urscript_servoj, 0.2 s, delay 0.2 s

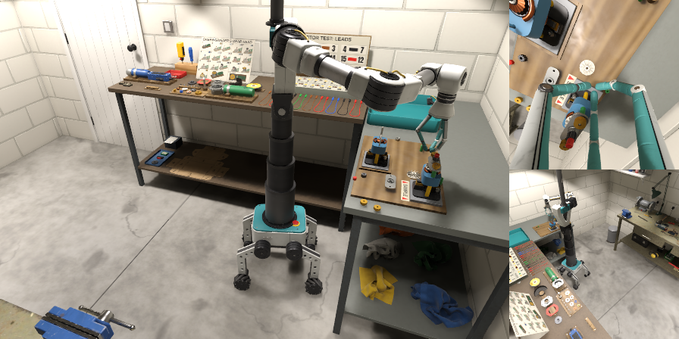R joints 78 47 -86 101 81 -87 69, 591 -238 987, -1 1 -100, 96 -27 -1, 9, tips 0 -14 197, 8 5 195, -9 5 195. Torso joints 478. Base. Camera 22 -1445 1658, -9 83 -54, 100 9 -2
servoj([1.3540, 0.8194, -1.4978, 1.7548, 1.4134, -1.5144, 1.2126])
rq_move(241)
set_thumb([0.000, -0.014, 0.197])
set_index([0.008, 0.005, 0.195])
set_middle([-0.009, 0.005, 0.195])
set_torso([0.478])
set_base([0.000, 0.000, 0.0000])

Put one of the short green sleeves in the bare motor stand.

servoj([1.2852, 0.7341, -1.5269, 1.4561, 1.3710, -1.3968, 1.0131])
rq_move(205)
set_thumb([0.000, -0.023, 0.200])
set_index([0.020, 0.012, 0.199])
set_middle([-0.021, 0.012, 0.199])
